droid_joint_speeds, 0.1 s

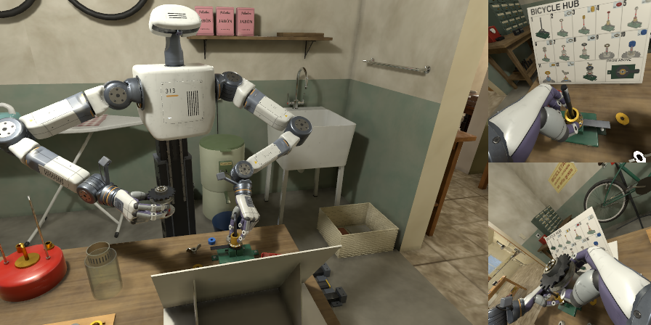R joints 7 74 -45 121 -112 -10 -108, 451 -178 998, 16 96 -22, 99 -17 -4, 32, tips 15 20 124, 24 66 125, 5 67 125, -10 43 56, -22 42 51. L joints 56 38 -96 111 9 -57 117, 499 39 843, 8 -45 -89, -98 -17 0, 15, tips 15 -26 124, 15 -68 125, 7 -45 63, -10 -42 56, -22 -42 51. Torso joints 758. Base. Camera 1230 -329 1470, -81 44 -40, 47 88 1

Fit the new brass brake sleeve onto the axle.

[-0.02, 0.00, 0.02, 0.00, 0.02, 0.00, -0.02, 0.82, 0.000, 0.000, 0.000, 0.000, 0.000, 0.000, 0.000, 0.000, 0.000, 0.000, 0.000, 0.000, 0.000, 0.000, 0.000, 0.07, 0.11, 0.03, 0.14, 0.10, -0.04, -0.06, 0.78, -0.002, 0.037, 0.001, -0.001, -0.031, 0.001, 0.000, 0.005, 0.015, 0.000, 0.000, 0.000, 0.000, 0.000, 0.000, 0.000, 0.000, 0.000, 0.00]
